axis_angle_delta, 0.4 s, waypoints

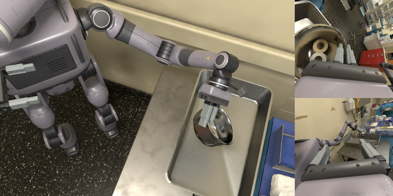R 274 -16 444, 15 98 -11, 98 -16 -6, 94. L 537 427 270, 62 -62 -48, -29 -75 60, 10. Camera 749 127 1136, -39 17 -90, 41 91 -1

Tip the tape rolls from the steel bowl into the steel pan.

right position: 0.0 0.0 0.0
left position: -0.1 -0.2 0.1; rotation: 0.81 -0.46 -0.35 0.6; gripper: 0.0
